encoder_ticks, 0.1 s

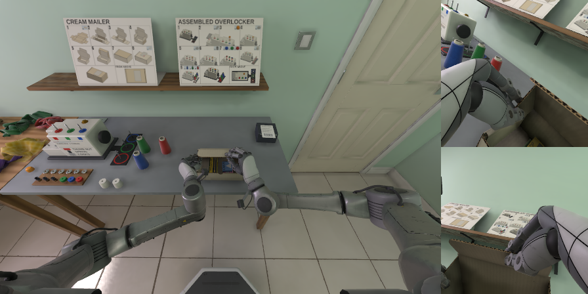R joints 39 46 -84 104 -81 -62 147, 563 -35 954, 75 58 -32, 41 -2 91, 0, tips 17 42 134, 24 55 136, 6 56 135, -11 57 131. L joints 20 27 -62 105 -45 -81 156, 607 108 877, 82 -36 -44, -46 -88 -14, 3, tips 17 -41 134, 26 -62 137, 6 -57 134, -11 -51 130. Torso joints 749. Base. Head 0 46. Camera 134 -1 1449, 69 0 -72, 0 -100 0
2492,2573,1087,3227,1122,1340,3715,0,17,42,134,24,55,136,6,56,135,-11,57,131,2271,2360,1346,3240,1538,1127,3823,3,17,-41,134,26,-62,137,6,-57,134,-11,-51,130,749,0,0,2048,2049,2570

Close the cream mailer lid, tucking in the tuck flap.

2491,2570,1087,3219,1123,1342,3720,0,19,72,120,20,37,128,5,48,130,-11,52,129,2271,2363,1347,3244,1539,1129,3820,2,17,-42,134,26,-63,137,6,-59,135,-11,-52,130,749,0,0,2048,2049,2570
